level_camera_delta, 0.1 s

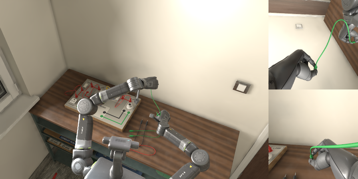R 192 1417 1061, -32 77 55, 63 -27 73, 1, tips 15 35 124, 16 56 125, 6 45 62, -10 42 56, -22 42 51. L 127 1143 1101, 4 63 77, -100 0 6, 2, tips 14 -34 124, 17 -56 125, 7 -45 62, -10 -43 56, -22 -41 51. Base. Camera 2364, 1 74 68, 100 -2 0

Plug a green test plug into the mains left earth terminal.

R504478496498500502499t503527488i505475487m500500500r500500500l500500500 L488514500486484501498t502487496i501512496m500500500r500501500l501501501 B500500500
